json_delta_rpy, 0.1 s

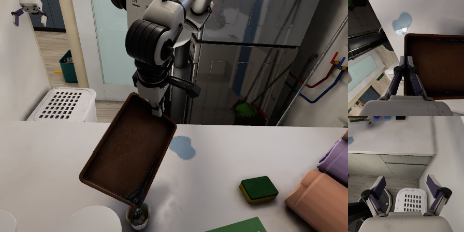R 546 -272 1182, 48 64 -60, 79 -62 -2, 96. L 527 489 1138, -31 -17 -93, 88 31 -35, 3. Camera 857 804 1475, -62 -49 -62, -66 75 8

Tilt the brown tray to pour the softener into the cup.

{"left": {"position": {"x": -0.6, "y": 4.8, "z": 2.3}, "rotation": {"roll": -2.1, "pitch": 0.0, "yaw": -0.3}, "grip": 0.00}}
